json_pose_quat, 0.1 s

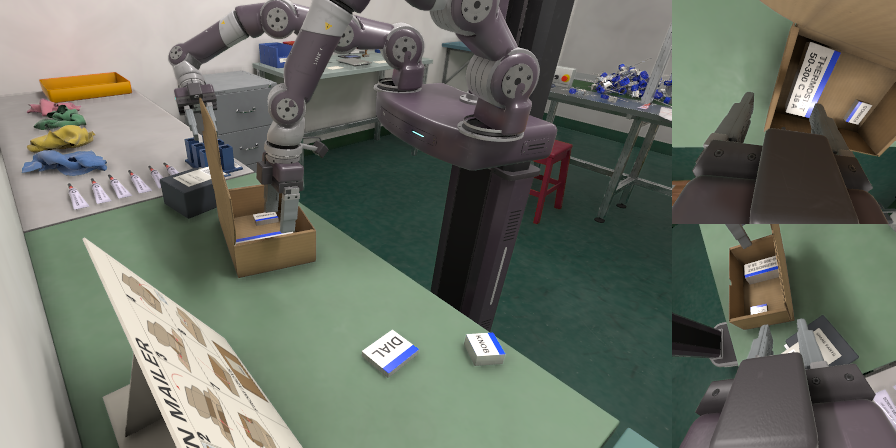R 582 -225 199, -4 77 -64, 100 0 -7, 36. L 492 113 122, 11 0 -99, 10 -99 1, 79. Base. Camera 678 839 545, -34 -79 -51, -92 38 2
{"right": {"position": [0.582, -0.225, 0.199], "rotation": [0.321, -0.650, -0.631, -0.277], "gripper": 0.036}, "left": {"position": [0.492, 0.113, 0.122], "rotation": [0.001, 0.997, 0.050, 0.054], "gripper": 0.079}, "base": [0.000, 0.000, 0.000]}

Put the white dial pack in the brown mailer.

{"right": {"rotation": [0.320, -0.650, -0.631, -0.277]}, "left": {"position": [0.475, 0.163, 0.122], "rotation": [-0.002, 0.996, 0.070, 0.052]}}
